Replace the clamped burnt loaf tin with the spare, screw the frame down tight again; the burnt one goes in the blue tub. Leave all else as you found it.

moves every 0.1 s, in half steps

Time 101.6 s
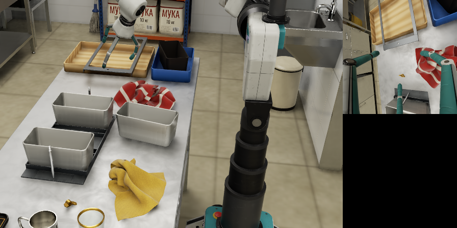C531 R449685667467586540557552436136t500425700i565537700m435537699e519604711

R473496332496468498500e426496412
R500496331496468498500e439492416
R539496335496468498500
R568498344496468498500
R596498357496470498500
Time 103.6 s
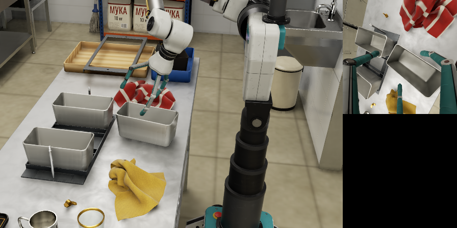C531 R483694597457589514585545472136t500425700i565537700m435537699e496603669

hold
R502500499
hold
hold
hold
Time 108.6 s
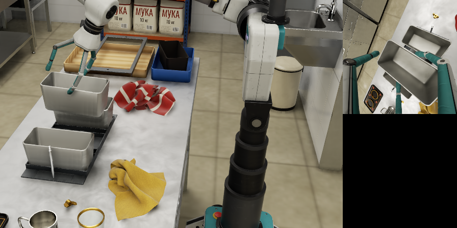C531 R422671582457590508589544486118t500425700i555525701m445526701e494603656

R459618488
R484624494
R500606496
R505582497
R505548497
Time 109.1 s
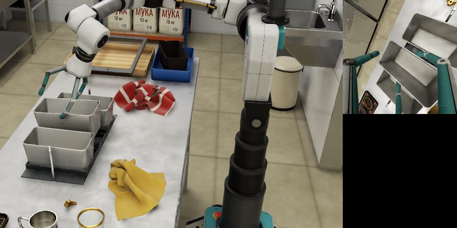C531 R417694581455589507588545487118t500425700i555526701m445526701e490615654

hold
hold
hold
hold
hold
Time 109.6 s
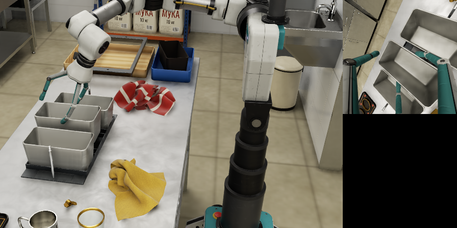C531 R417697580455589507588545487118t500425700i555526701m445526701e490617654

hold
hold
hold
hold
R503498498
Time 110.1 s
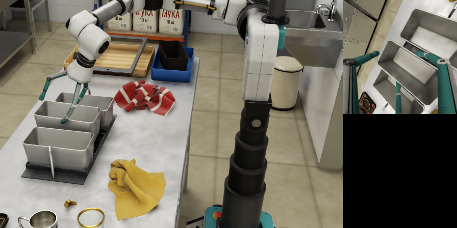C531 R417697581455589507588545487118t500425700i555526701m445526701e490617654

R505502497
R508506497
R507508496
R506508498
R508508497
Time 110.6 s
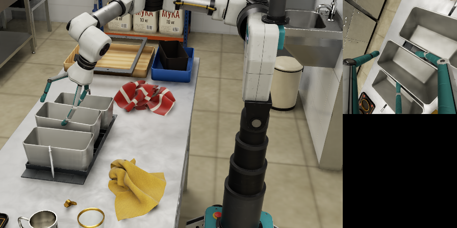C531 R417699580455589507588545487118t500425700i555526701m445526701e490618654

R511506498
R512502497
R515498497
R518496495
R518496495
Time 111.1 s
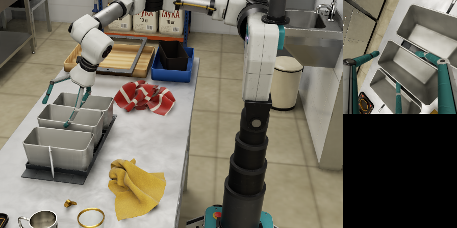C531 R419700580455589507588545487118t500425700i555526701m445526701e490618654

R518496495
R514498496
R509502496
R502504499
R497506499
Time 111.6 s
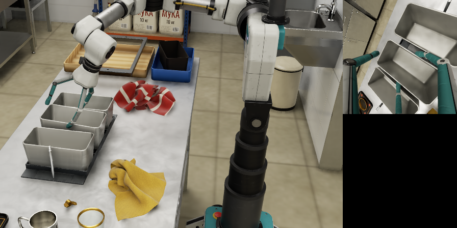C531 R421701580455589507588545487118t500425700i555525701m445526701e490618655

R494506499
R494506499
R494506499
R496506498
R499504498
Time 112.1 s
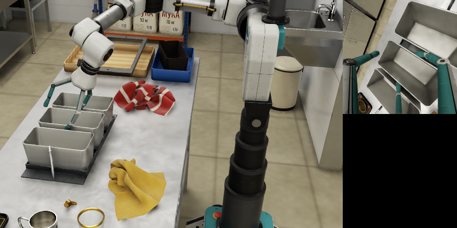C531 R420703580455589507588545487118t500425700i555526701m445526701e490620654

hold
R503498498
hold
hold
hold
